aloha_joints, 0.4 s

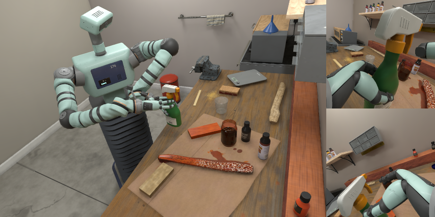R joints 73 24 -46 76 -91 44 -147, 537 138 262, -41 86 -31, 90 43 -1, 74, tips 13 -5 104, 17 80 107, 3 83 105. L joints 109 38 -112 116 116 -139 -87, 496 182 157, 82 15 -55, 18 -98 0, 45, tips 13 -11 105, 17 -69 106, 2 -68 105. Torso joints 292. Camera 1293 -166 783, -77 29 -57, 45 88 -15
[1.904, 0.669, -1.950, 2.020, 2.017, -2.434, -1.510, 0.56, 0.013, -0.011, 0.105, 0.017, -0.069, 0.106, 0.002, -0.068, 0.105, 1.267, 0.423, -0.795, 1.324, -1.588, 0.766, -2.566, 0.92, 0.013, -0.005, 0.104, 0.017, 0.080, 0.107, 0.003, 0.083, 0.105, 0.292]

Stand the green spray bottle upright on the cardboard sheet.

[1.750, 0.631, -1.865, 1.781, 1.858, -2.411, -1.707, 0.38, 0.017, -0.040, 0.098, 0.017, -0.047, 0.101, 0.003, -0.060, 0.104, 1.311, 0.497, -0.733, 1.260, -1.499, 0.887, -2.685, 0.92, 0.013, -0.005, 0.104, 0.017, 0.085, 0.105, 0.003, 0.083, 0.105, 0.292]
